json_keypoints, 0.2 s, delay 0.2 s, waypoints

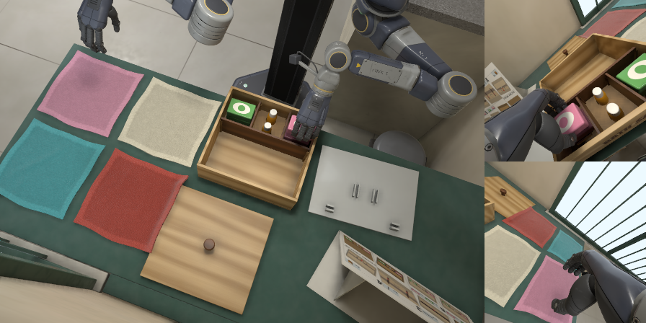R 439 -432 243, 0 0 -100, 100 0 0, 62, tips 15 8 125, 21 85 125, 4 86 125, -12 86 122, -28 89 109. L 385 146 113, -1 0 -100, -100 0 1, 46, tips 14 -17 124, 21 -78 125, 4 -77 125, -13 -76 122, -27 -73 109. Base. Camera 949 132 1130, -35 -9 -93, -40 91 7
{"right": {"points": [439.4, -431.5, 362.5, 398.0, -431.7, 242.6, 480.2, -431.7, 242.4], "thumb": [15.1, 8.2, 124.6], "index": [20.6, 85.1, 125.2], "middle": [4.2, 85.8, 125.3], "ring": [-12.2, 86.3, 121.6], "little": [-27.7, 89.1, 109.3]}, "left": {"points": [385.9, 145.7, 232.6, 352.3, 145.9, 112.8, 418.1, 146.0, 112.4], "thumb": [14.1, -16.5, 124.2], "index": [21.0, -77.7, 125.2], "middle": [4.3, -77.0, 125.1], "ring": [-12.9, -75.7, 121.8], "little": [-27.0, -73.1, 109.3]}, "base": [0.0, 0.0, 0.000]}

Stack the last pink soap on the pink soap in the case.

{"right": {"points": [439.1, -431.2, 362.7, 397.9, -431.4, 242.8, 479.9, -431.4, 242.7], "thumb": [15.2, 7.9, 124.6], "index": [20.7, 84.9, 125.9], "middle": [4.2, 86.0, 125.3], "ring": [-12.2, 86.1, 121.6], "little": [-27.9, 90.3, 109.2]}, "left": {"points": [385.9, 145.8, 214.6, 359.5, 145.9, 94.7, 411.1, 146.2, 94.5], "thumb": [15.1, -54.6, 112.1], "index": [20.5, -55.5, 120.1], "middle": [4.1, -66.0, 122.6], "ring": [-11.9, -69.0, 120.6], "little": [-27.0, -72.9, 109.3]}, "base": [0.2, 0.1, 0.000]}
